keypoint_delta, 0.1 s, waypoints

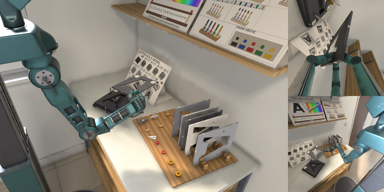R -43 671 1055, -10 1 99, -11 -99 -1, 1, tips 0 -15 152, 5 3 149, -5 3 151. Base. Camera 1713, 0 55 83, 100 -1 0

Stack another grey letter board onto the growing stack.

R443539538477527499477453494t500533477i469482469m535480463 B500500500
